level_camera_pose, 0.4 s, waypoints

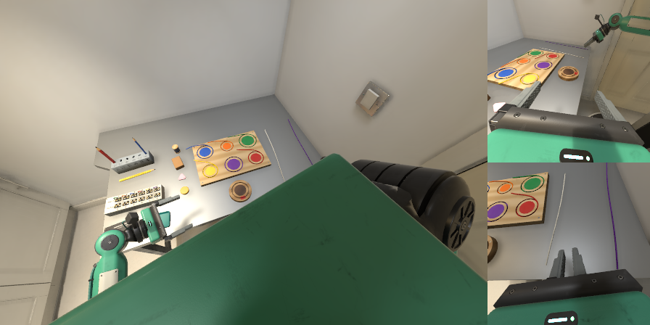R 278 675 374, -31 70 64, 90 0 43, 15. L -226 601 177, 78 32 53, 52 12 -84, 110. Base. Camera 1545, 0 84 55, 100 0 0
R570669343469570564590500543015 L444650294578532553552512416110 B500500500

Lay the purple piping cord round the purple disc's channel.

R599670333488571570598500518015 L443650294
